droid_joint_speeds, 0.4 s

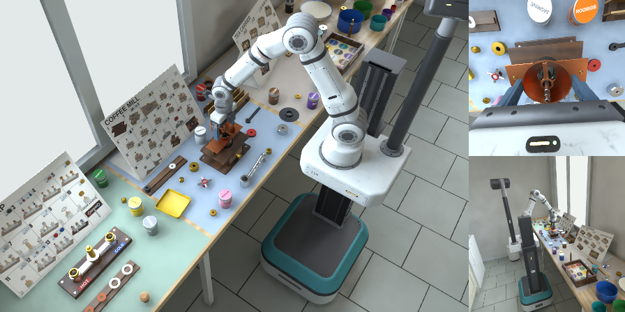R joints 69 27 117 0 36 21, 225 -430 153, 0 1 -100, -100 0 0, 89. Torso joints 595. Base. Camera 1116 265 1410, -50 -36 -78, -59 81 0

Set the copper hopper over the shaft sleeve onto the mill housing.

[0.00, 0.04, 0.01, 0.00, -0.05, 0.00, 0.25, 0.000, 0.000, 0.000, 0.000]
